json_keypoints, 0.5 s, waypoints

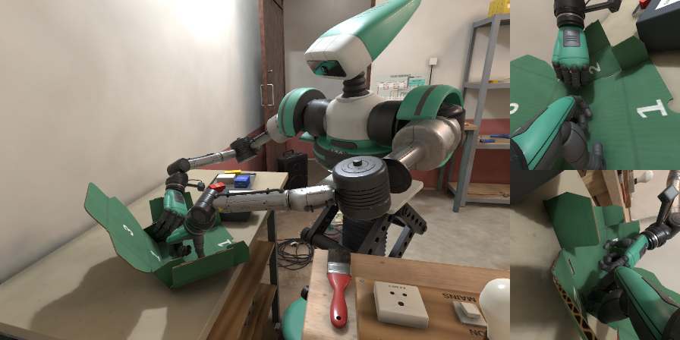R 573 -284 23, 60 -5 -80, 0 100 -6, 0, tips 13 39 123, 20 51 125, 4 49 125, -12 46 121, -27 49 109. L 551 -154 -1, 0 -1 -100, -26 97 -1, 30, tips 13 -16 107, 16 -79 108, 6 -44 74, -10 -40 66, -21 -39 60. Base. Camera 781 479 456, -56 -77 -31, -80 60 -6
{"right": {"points": [501.5, -278.3, 119.5, 573.1, -294.3, 23.9, 573.0, -274.4, 22.7], "thumb": [12.7, 38.6, 123.4], "index": [20.3, 50.8, 124.9], "middle": [3.6, 49.3, 125.0], "ring": [-12.1, 46.2, 121.4], "little": [-27.1, 48.9, 109.2]}, "left": {"points": [551.2, -153.0, 119.4, 544.9, -129.6, -0.8, 558.0, -177.9, -0.4], "thumb": [13.4, -16.1, 107.0], "index": [16.0, -78.6, 107.7], "middle": [6.1, -43.6, 74.3], "ring": [-9.7, -40.4, 65.9], "little": [-21.4, -39.1, 60.0]}, "base": [0.0, 0.0, 0.000]}

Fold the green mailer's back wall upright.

{"right": {"points": [519.4, -281.6, 109.3, 591.0, -290.9, 12.9, 589.3, -271.0, 11.8], "thumb": [17.2, 58.8, 115.4], "index": [19.6, 40.2, 120.7], "middle": [4.5, 43.4, 121.7], "ring": [-11.9, 43.8, 119.9], "little": [-27.0, 48.8, 109.2]}, "left": {"points": [556.9, -150.9, 108.0, 548.0, -127.6, -12.1, 565.1, -175.8, -11.9], "thumb": [14.0, -14.3, 109.0], "index": [16.1, -77.6, 108.6], "middle": [6.1, -43.7, 74.4], "ring": [-9.7, -40.6, 66.0], "little": [-21.3, -39.2, 60.0]}, "base": [0.0, 0.1, 0.001]}
